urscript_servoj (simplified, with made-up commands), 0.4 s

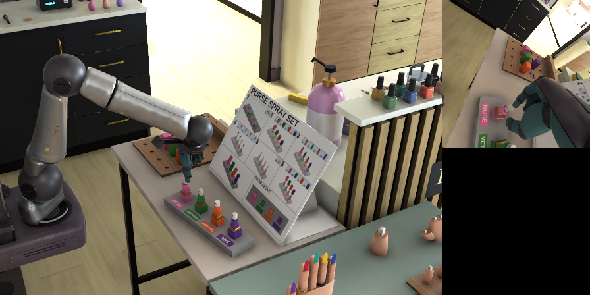R joints 47 21 24 99 30 71 -112, 451 -82 125, 0 0 -100, 24 97 0, 10, tips 15 29 124, 15 65 125, 7 43 74, -10 40 66, -21 39 59. Torso joints 557. Base. Camera -84 -1344 1033, 39 76 -51, 89 -45 1
servoj([0.8176, 0.3717, 0.4180, 1.7316, 0.5206, 1.2361, -1.9566])
rq_move(228)
set_thumb([0.015, 0.029, 0.124])
set_index([0.015, 0.065, 0.125])
set_middle([0.007, 0.043, 0.074])
set_ring([-0.010, 0.040, 0.066])
set_little([-0.021, 0.039, 0.059])
set_torso([0.557])
set_base([0.000, 0.000, 0.0000])

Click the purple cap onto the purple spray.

servoj([0.7334, 0.3089, 0.4379, 1.7589, 0.5793, 1.1204, -1.7548])
rq_move(193)
set_thumb([0.015, 0.020, 0.124])
set_index([0.015, 0.074, 0.125])
set_little([-0.021, 0.040, 0.059])
set_base([0.000, 0.000, -0.0001])
